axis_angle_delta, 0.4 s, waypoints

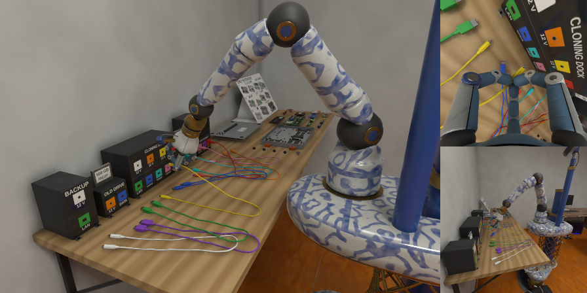R 604 94 101, 51 -8 -86, 36 -89 29, 4, tips 0 -11 133, 8 4 131, -8 5 133. Base. Camera 42 841 494, 43 -83 -34, -89 -45 -4

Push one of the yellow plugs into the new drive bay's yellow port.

position: 0.1 -4.8 7.2; rotation: -0.16 -0.57 -0.81 15.9; gripper: 0.0; thumb: 0.0 0.4 -0.2; index: -0.2 -0.1 -0.1; middle: 0.5 -0.4 -0.4
base: 0.0 0.0 0.0
